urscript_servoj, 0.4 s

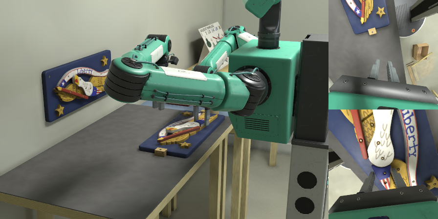R joints 99 56 -115 141 -100 75 18, 360 -215 42, 0 0 -100, 93 -38 0, 49. L joints 112 54 -90 135 111 -93 -33, 379 197 231, 0 0 -100, -90 43 0, 21. Torso joints 610. Base. Camera -251 1619 715, 37 -88 -31, -92 -39 0
servoj([1.7342, 0.9687, -2.0092, 2.4605, -1.7537, 1.3075, 0.3139]) # right
rq_move(142) # right
servoj([1.9511, 0.9380, -1.5773, 2.3588, 1.9424, -1.6199, -0.5820]) # left
rq_move(205) # left
set_torso([0.610])
set_base([0.000, 0.000, 0.0000])

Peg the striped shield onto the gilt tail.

servoj([1.7533, 0.9698, -2.0077, 2.4659, -1.7346, 1.3118, 0.3127]) # right
servoj([1.9504, 0.9386, -1.5779, 2.3608, 1.9411, -1.6189, -0.5809]) # left
set_base([0.000, 0.000, -0.0001])
